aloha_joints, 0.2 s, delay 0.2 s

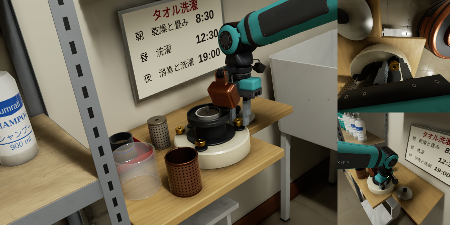R joints 3 3 108 8 71 -107, 659 -6 75, -2 13 -99, -98 -18 0, 31. Camera 59 667 518, 74 -54 -40, -64 -75 -16
[0.060, 0.047, 1.887, 0.141, 1.239, -1.863, 0.28]

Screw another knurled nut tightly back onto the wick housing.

[0.056, 0.011, 1.928, 0.138, 1.150, -1.228, 0.14]
